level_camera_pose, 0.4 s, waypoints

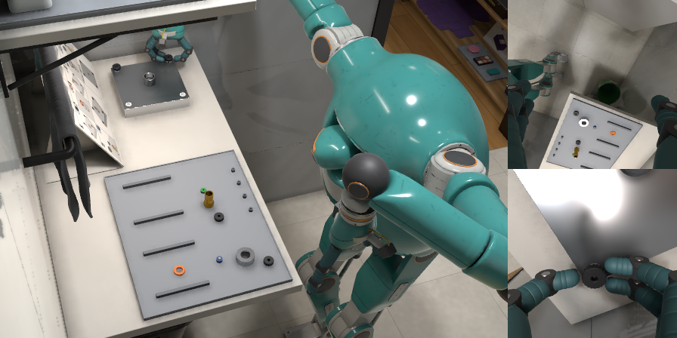R -162 1313 1618, 0 100 0, -100 0 9, 24, tips 0 -21 129, 12 20 131, -12 20 131. L 222 1030 728, 1 100 0, -76 1 -65, 126, tips 0 75 145, 12 -74 147, -12 -74 147. Base. Camera 1350, 5 74 68, 100 -6 0
R460828654500600500400500509024t500500500i500500500m500500500 L555758432501600500424501435126t500500500i500500500m500500500 B500500500

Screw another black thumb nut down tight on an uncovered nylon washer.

R460828654500600500401500511014t500505500i500495500m500495500
